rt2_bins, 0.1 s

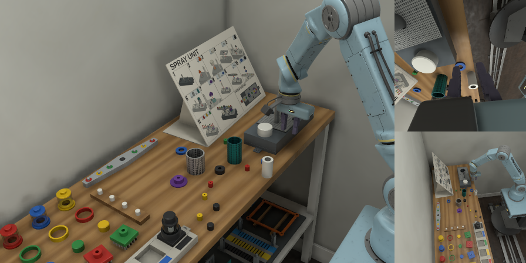R 480 -214 101, 1 6 -100, -100 4 -1, 28. Base. Camera -19 835 807, 53 -66 -53, -79 -61 -4

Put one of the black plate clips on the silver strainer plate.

0 129 146 126 127 129 138 157 128 128 128
